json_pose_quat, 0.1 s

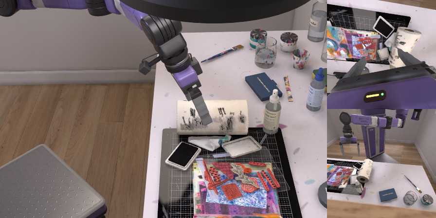R 423 -744 194, 25 -21 -95, 43 90 -8, 110. Camera -251 -1388 950, 51 59 -63, 73 -68 -5
{"arm": {"position": [0.423, -0.744, 0.194], "rotation": [0.145, 0.212, 0.963, -0.076], "gripper": 0.110}}

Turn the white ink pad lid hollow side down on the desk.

{"arm": {"position": [0.423, -0.744, 0.175]}}
